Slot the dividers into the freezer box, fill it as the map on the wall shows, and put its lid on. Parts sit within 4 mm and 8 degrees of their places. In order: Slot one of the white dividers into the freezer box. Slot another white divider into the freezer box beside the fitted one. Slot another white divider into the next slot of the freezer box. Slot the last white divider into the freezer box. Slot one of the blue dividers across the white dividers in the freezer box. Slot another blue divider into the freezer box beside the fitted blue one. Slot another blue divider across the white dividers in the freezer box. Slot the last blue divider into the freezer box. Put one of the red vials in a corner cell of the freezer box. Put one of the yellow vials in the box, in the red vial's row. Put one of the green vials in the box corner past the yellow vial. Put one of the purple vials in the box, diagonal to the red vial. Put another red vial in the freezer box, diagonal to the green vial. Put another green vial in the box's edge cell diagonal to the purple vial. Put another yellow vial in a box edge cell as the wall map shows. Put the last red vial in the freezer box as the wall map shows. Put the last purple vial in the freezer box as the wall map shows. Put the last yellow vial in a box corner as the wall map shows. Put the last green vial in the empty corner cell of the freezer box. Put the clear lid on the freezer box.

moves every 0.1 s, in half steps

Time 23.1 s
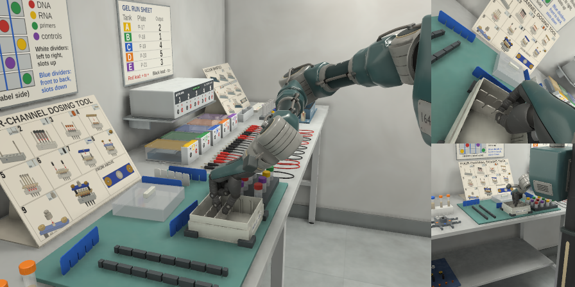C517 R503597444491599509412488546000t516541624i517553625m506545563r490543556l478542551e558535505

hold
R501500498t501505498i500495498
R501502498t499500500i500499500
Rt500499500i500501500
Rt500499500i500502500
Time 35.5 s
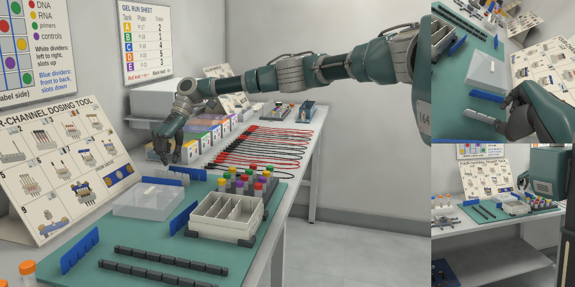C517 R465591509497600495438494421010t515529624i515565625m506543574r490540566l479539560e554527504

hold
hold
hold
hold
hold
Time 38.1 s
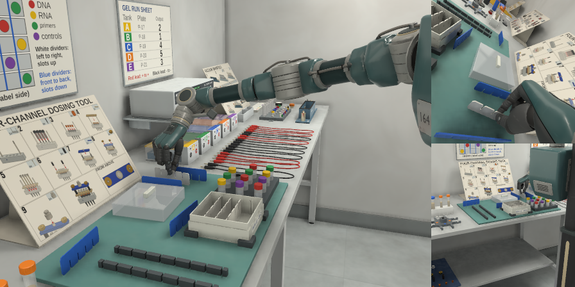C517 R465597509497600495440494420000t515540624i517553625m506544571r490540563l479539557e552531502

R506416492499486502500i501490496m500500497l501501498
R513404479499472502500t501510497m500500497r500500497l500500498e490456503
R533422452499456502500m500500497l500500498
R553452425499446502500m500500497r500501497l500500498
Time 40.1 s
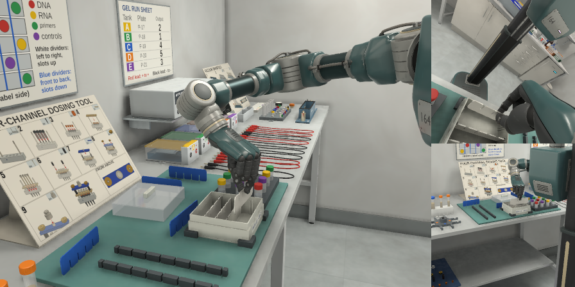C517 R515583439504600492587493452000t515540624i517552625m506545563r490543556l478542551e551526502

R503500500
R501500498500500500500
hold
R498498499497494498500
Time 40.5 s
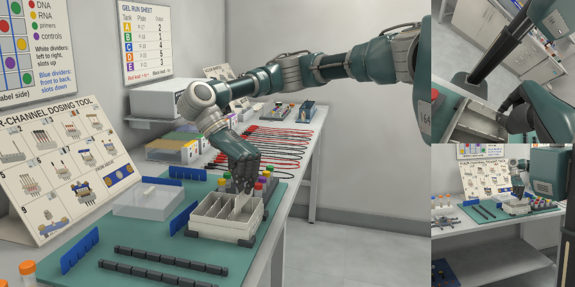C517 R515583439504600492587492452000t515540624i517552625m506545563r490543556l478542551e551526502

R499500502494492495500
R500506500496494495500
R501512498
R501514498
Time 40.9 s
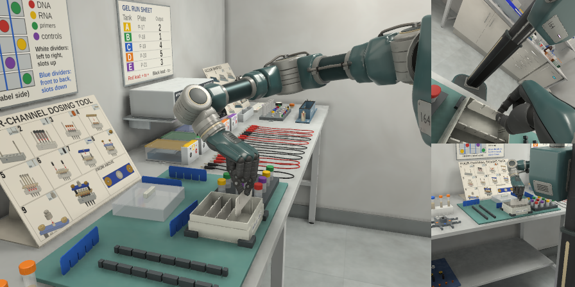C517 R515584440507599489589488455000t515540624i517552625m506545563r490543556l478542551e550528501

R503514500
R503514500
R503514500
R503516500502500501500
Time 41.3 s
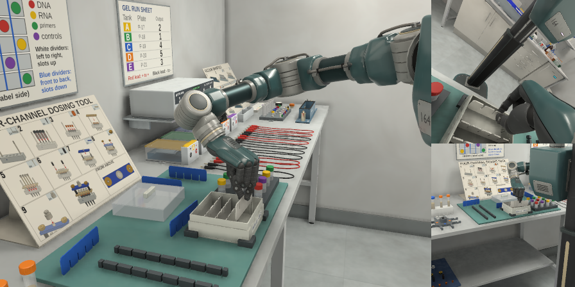C517 R515587440507599489589488455000t515540624i517552625m506545563r490543556l478542551e550529501

R501520498503500500500
R499528494508500496500
R499534492512500497500
R500532493
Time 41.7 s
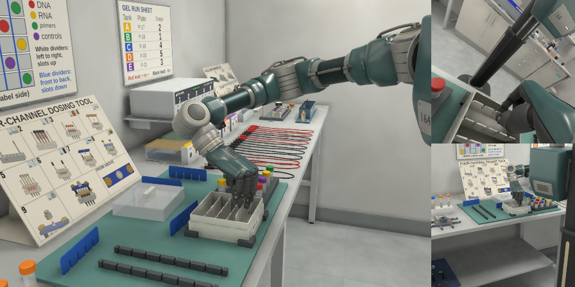C517 R515593440509599494589489455000t515540624i516552625m506545563r490543556l478542551e548531499

R502526497503500500500
R503514500
hold
hold
R502500497t501507497i501492497
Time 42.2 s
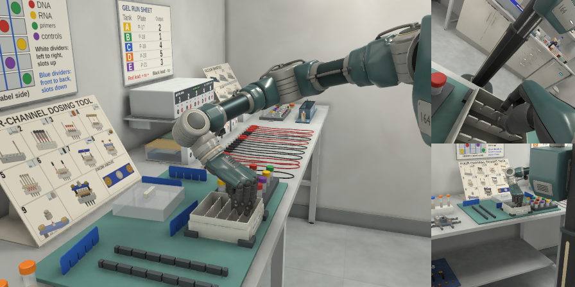C517 R515597439510599495588489455000t515540624i517552625m506545563r490543556l478542551e548533498

R501502498t500503499i500497499
R501502498t500499500i500501500
Rt500499500i500502500
Rt500498500i500502500
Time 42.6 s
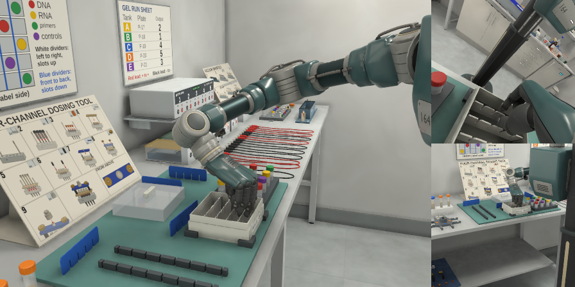C517 R515597439510599495589489455000t515539624i516554625m506545563r490543556l478542551e548533498

Rt500498500i499502500
Rt500496500i499505500m500500502r500499501l500499501
Rt500496500i499505500m500501504r500499502
Rm500500505r500498506l501498505
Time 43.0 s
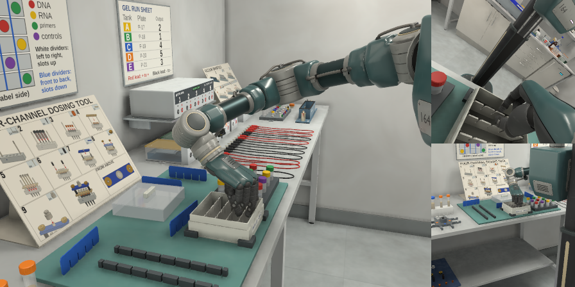C517 R515597439510599495588489455001t515535624i516558625m506545565r490542557l478541552e548533498

R501500498m500499507r500499504l501499504
Ri499502500r500499507l500500504
Rt500498501i500503501m500499504r500499505l500499504
Rt500497501m500500503
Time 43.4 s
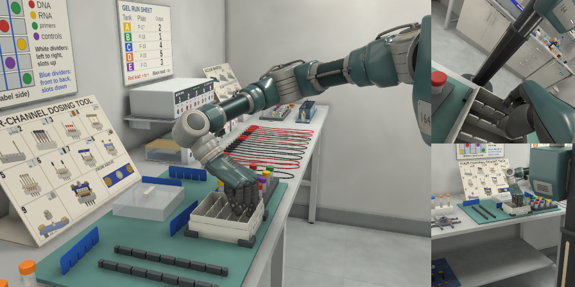C517 R515597439509599495589489455001t515535624i516559625m506544572r490541564l478540557e548533498

Rl501499503
R503484500t500491501i499508500r500500501
R501458498t500490501i499509500
R483434500502504501500e493470502
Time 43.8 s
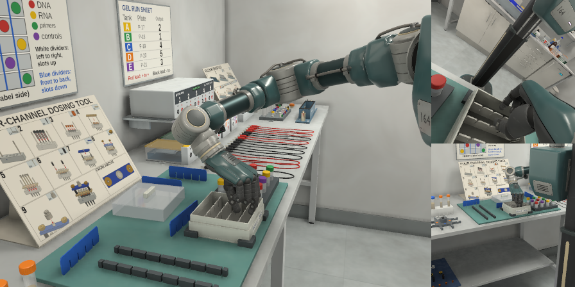C517 R515593440510599495589489455011t515529625i515565626m506544574r490540566l479539560e548532498

R451426506502508501500t500498500i500501500e479464492
R417440511502510501500t500501500i500498500e463474473
R389470516503512502500t500502500e445488450
R384504516503512502500e437496434
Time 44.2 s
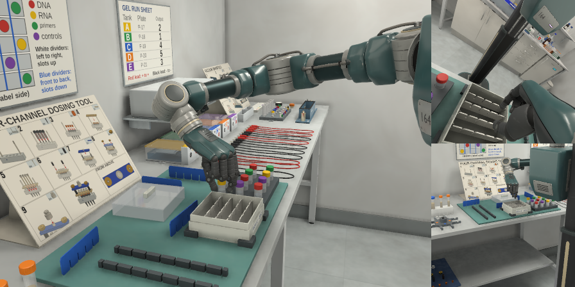C517 R499582442508600496585491449013t515527625i515566626m506544574r490540566l479539560e541526493

R394534516503510502500
R422546512502508504500
R455546507
R480532503
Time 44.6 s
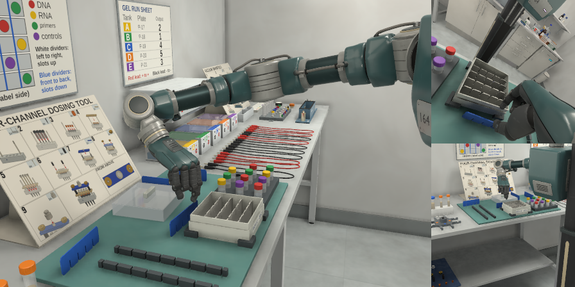C517 R482590444507600496582492444012t515528625i515566626m506544574r490540566l479539560e531529480

R496516499502502501500
hold
hold
hold
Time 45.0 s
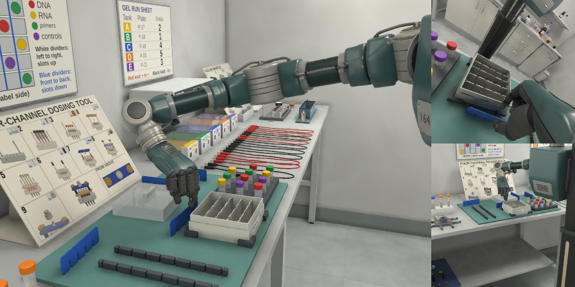C517 R481592445507600497582493443012t515528625i515566626m506544574r490540566l479539560e531530479

R501508498t500506500i500494500
R500516497
R501524496500498500500t500506500i501494500
R502524497t500506500i501493500
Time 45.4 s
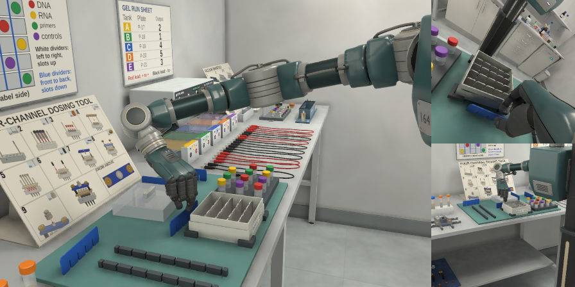C517 R481596444507600497582492443003t515534625i516560626m506544574r490540566l479539560e530531478

R504520498t500506500i501494500
R504512498t500506500i501493500
R502506497t500506499i501494499
Rt500505498i501494498
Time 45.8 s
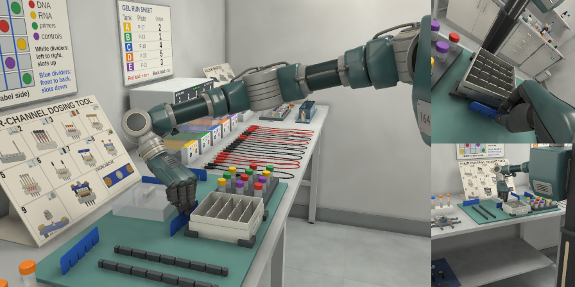C517 R481598444507600497582492443000t515539625i517554626m506544574r490540566l479539560e530533477

Rt500509497i501491497m500500498r500500498l500501498
Rt501513495i502487495m500500497r500500497l501500497
Rm500500497l501500497
Rm500500497r500500497l501500497
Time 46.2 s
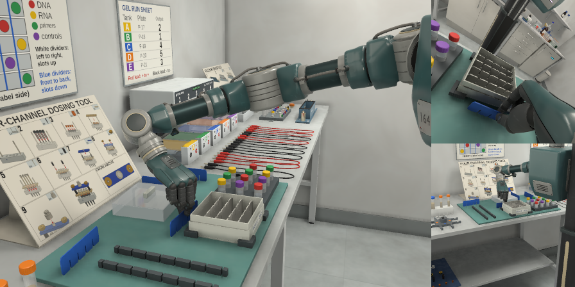C517 R481598444507600497582492443000t515541624i517552626m506544571r490540563l479539557e530533476

Rm500500497r500500497
Rm500500497l500500498
R503494500m500500497r500500497l500500498
R503472500
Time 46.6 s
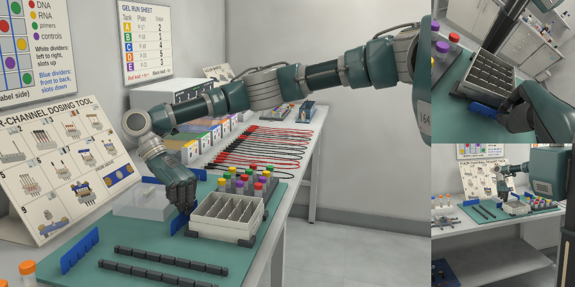C517 R481598444507600497582493443000t515541624i517552626m506544568r490540561l479539554e530533477

R501448498500502500500m500500497r500501497l500501498
R504432498499514502500e507468528
R507430498499528502500m500500497r500501498l500501498
R512440497499544502500
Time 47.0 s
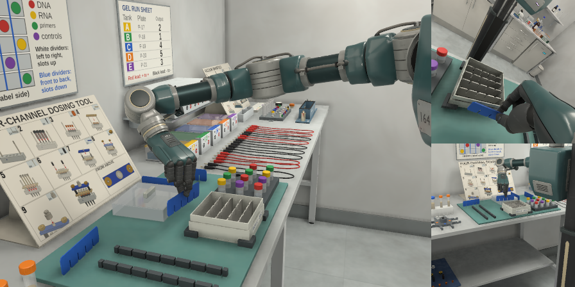C517 R481586444506600496576493436000t515541624i517552626m506544565r490541558l479540552e533527483

R517454490499554502500
R527466487498560503500t502511496m500501499r499501499l500501499
R535474483498560503500e570494571
R541486481496560502500e575494567
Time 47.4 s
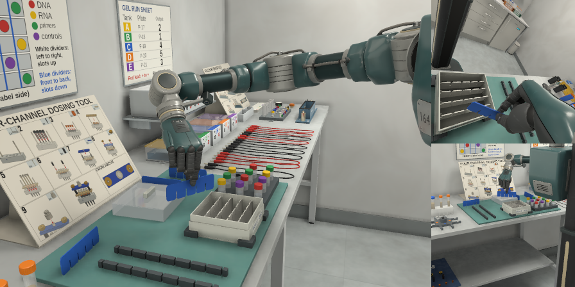C517 R486578442501600494541494409000t515541624i517552626m506545563r490542556l478541551e544526497

R541494478496560502500t502512496r500502499e575496560
R543500479496560502500e573494553
R543500479498560503500
R544504478498560503500
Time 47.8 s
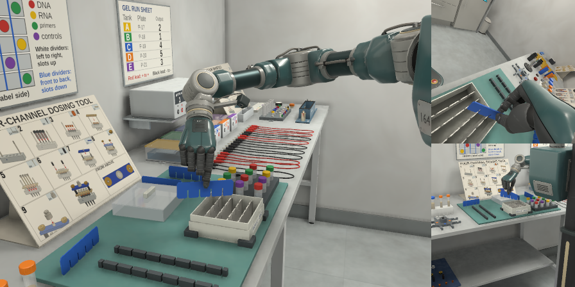C517 R495578438496600493499493400000t515541624i517552626m506545563r490543556l478542551e559524508

R541508478498560503500
R537516480496558502500
R533520482496554502500
R525518486497544500500
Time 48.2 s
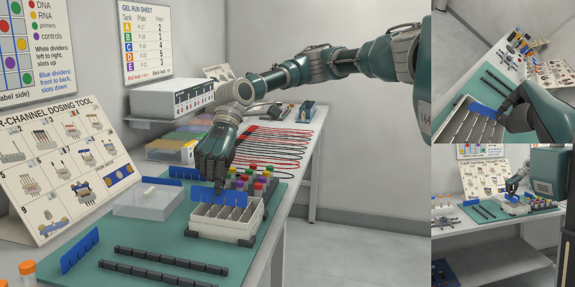C517 R501581435492599493464491407000t515541624i517552626m506545563r490543556l478542551e571522514

R517514490499532502500
R508510493
R504504495500506500500
hold
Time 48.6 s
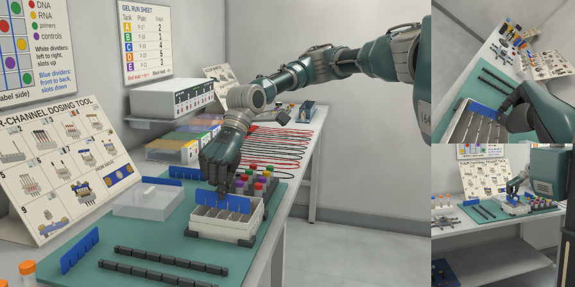C517 R503583434490599494451490413000t515541624i517552626m506545563r490543556l478542551e574522515

R501498498
hold
R503506500499500502500
R504512498
R504516498499498502500
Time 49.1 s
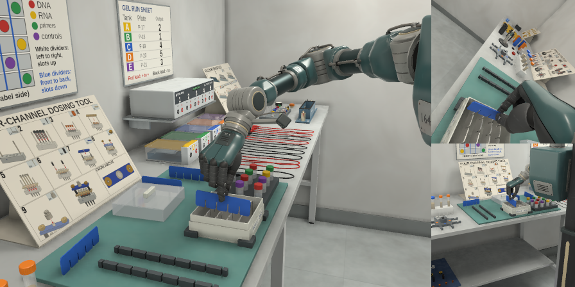C517 R503585434490599493451489413000t515541624i517552626m506545563r490543556l478542551e574522515

R502514497
R502514497
R505514496
R504518498
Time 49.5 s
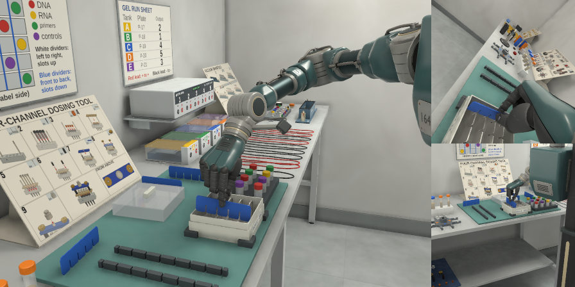C517 R503588434489599493452489413000t515541624i517552626m506545563r490543556l478542551e574524515

R501522498500500497500
R498528499499500492500
R496532499495502489500
R496532499496502492500
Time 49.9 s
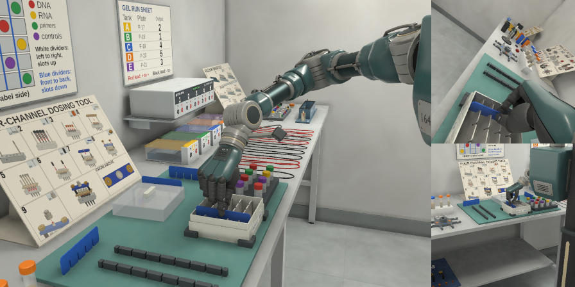C517 R503594434495599491451490414000t515541624i517552626m506545563r490543556l478542551e572526514

R500528500500500497500e492502497
hold
R502502497
hold
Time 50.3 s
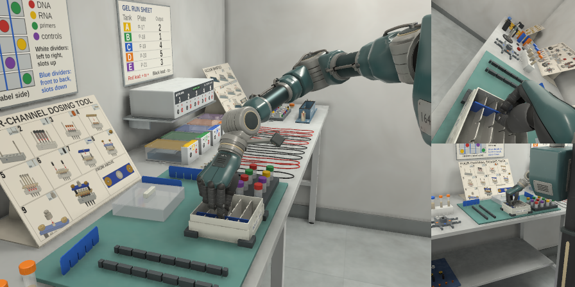C517 R503597434495600491451490413000t516541624i517552626m506545563r490543556l478542551e571526514

hold
R502500497t502509497i501491497
R501502498t501503499i500497499
Rt500499500i500501500
Rt500499500i500501500
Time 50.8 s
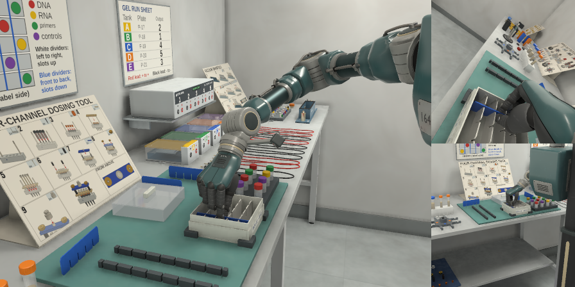C517 R503597434495600491451490413000t515539625i517554626m506545563r490543556l478542551e571526514

R502500497t500498500i500502500
Rt500498500i500502500
Rt500494500i499506500m500500502r500499501l500499501
Rt500495500m500501504r500499502
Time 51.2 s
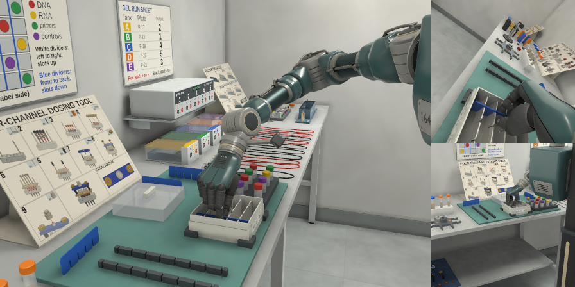C517 R503597434495600491451490413001t515535625i517557626m506545564r490543556l478541551e571526514

Rm500500505r500499505l500499504
Ri499502500m500498508r500497505l501499504
R502494497t500499500i499503500m500498506r500498506l501499506
R501470496t500495500i498508499m500500503r500499505
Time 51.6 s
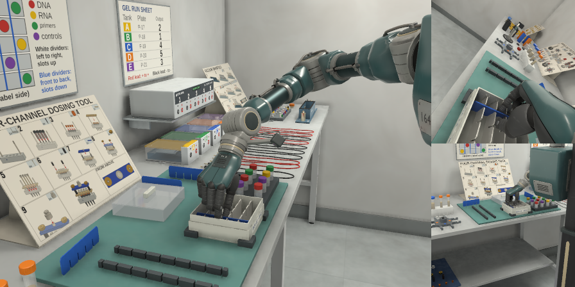C517 R503597434495600491451490413003t515533624i516559626m506544571r490540562l478540556e571526514

R499444502i499509499m500500502l500500503
R492426528i499506500m500500502r500500502l500500502
R483428560i500501501
R473452591501500498500r500500501
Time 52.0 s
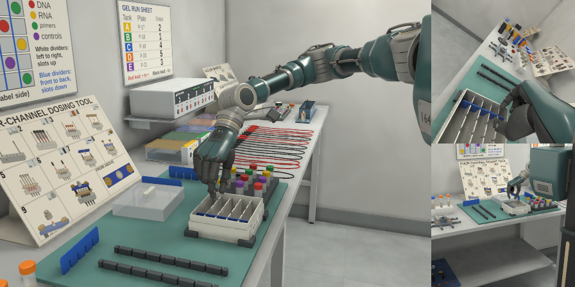C517 R500583442495600491451490413012t515528624i515567626m506544574r490540565l478539559e575522516

R468482611i500498500
R464498620
R463500622
R464498620503498500500
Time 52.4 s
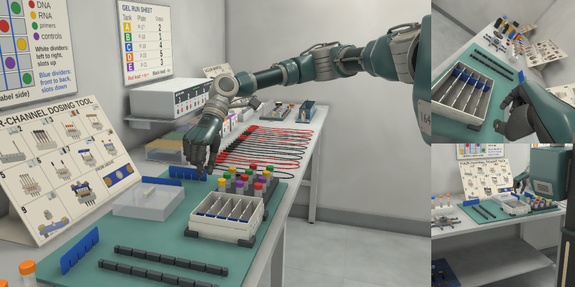C517 R492582467496600491451491413011t515528624i515565625m506544574r490540566l478539559e579521517

R464498620e485496497
R464498620
R463498622503500500500
R464500620
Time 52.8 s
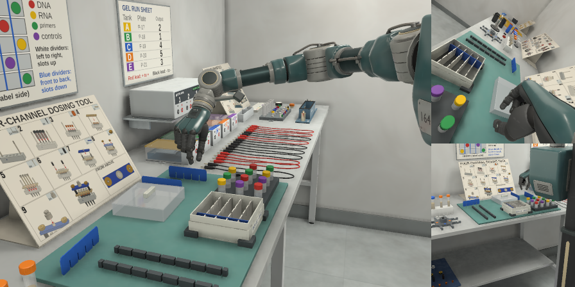C517 R484582492497600492452492413011t515528624i515565625m506544574r490540566l478539559e575521516

R464504617503500500500
R469522606
R475540588503500500500
R486546557
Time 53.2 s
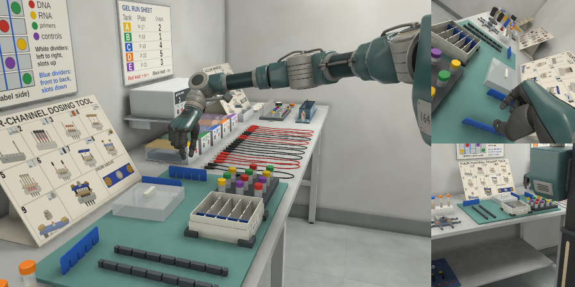C517 R478586512497600492452492413011t515528624i515565625m506544574r490540566l478539559e562526510

R492538528
R498522509
hold
hold
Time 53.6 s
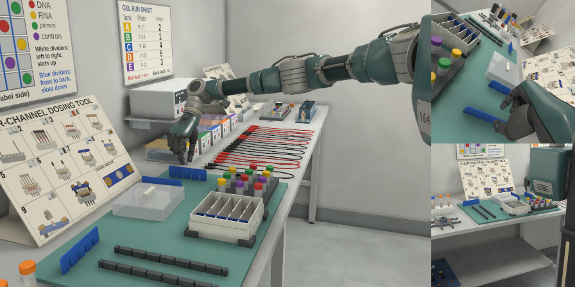C517 R476592516497600493452492413011t515528624i515565625m506544574r490540566l478539559e557528506

hold
R502508497t500505500i501495500
R505516496
R505524496t500505500i501495500
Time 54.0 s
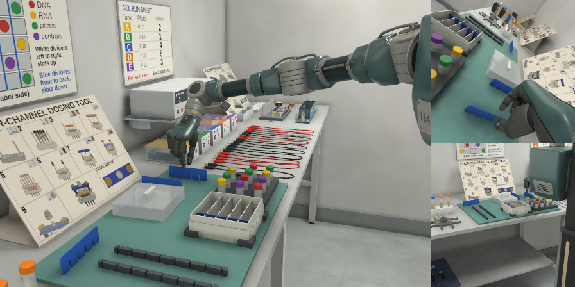C517 R476594516497600493452493413005t515532624i516561626m506544574r490540566l478539559e557529505

R505524496t500505500i500495500
R504520495t500504500i500495500
R502512497t500505500i500495500
Rt500505500i501494500
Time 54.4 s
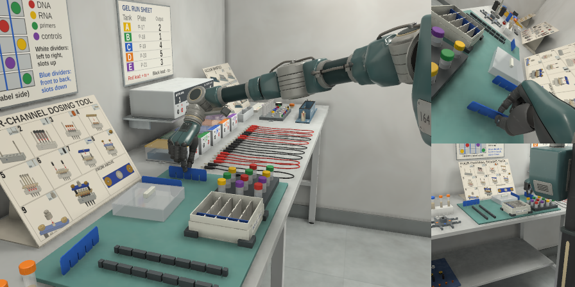C517 R476598516497600493452493413000t515537625i516556626m506544574r490540566l478539559e555531504

Rt500505500i501495500
Rt500505500i501495500
Rt500504498i501495498
Rt500508497i501491497m500500498r500500498l501500498
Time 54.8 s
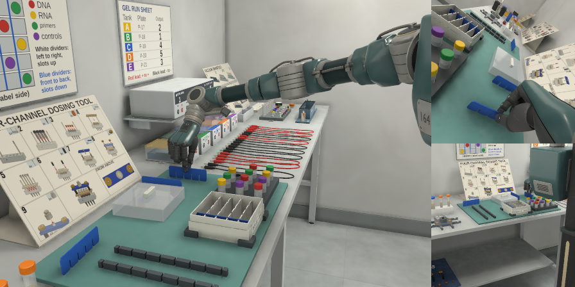C517 R476598516497600493452493413000t515540625i517553626m506544574r490540566l478539559e555531504

Rt501511495i502488495m500500497r500500497
Rm500500497l501500497
Rt501512496i502488495m500500497r500500497
Rm500500497r500500497l500500498
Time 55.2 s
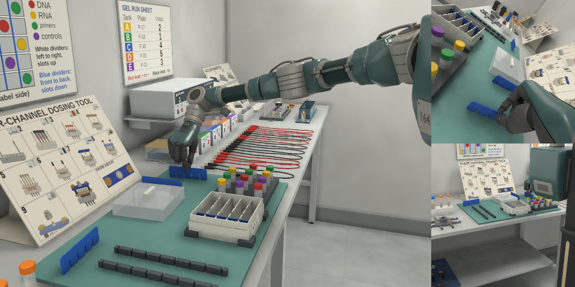C517 R476598516497600493452493413000t515540624i517552625m506544571r490540563l479539556e555531504

Rm500500497l500500498
Rm500500497r500500497l500500498
R506496495
Rt502511496m500500497r500501497l500501498
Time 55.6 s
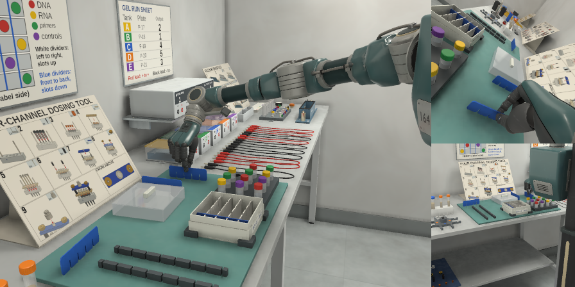C517 R477598516497600493452493413000t515541624i517552625m506544567r490540559l479540554e555531504

hold
Rm500500497r500501498l500501498
hold
R504484495
R504458495i502489496m500501499r499501499l500501499e507474510
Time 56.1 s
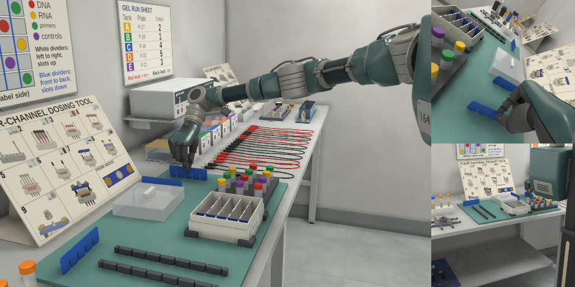C517 R477598515497600493452493413000t515540624i517552625m507544564r490541557l478541552e556531505

R506426492e519462521
R509402484502500501500e532456528
R517410460
R526442427500500503500
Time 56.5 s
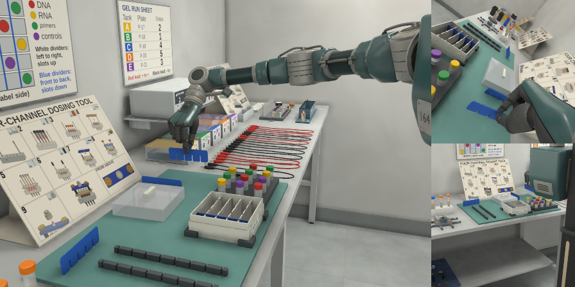C517 R477583514497600494452493413000t515541624i517553626m507545563r490542556l478542551e564522511

R536474400
R543490388499500504500
R545496382
R544500379
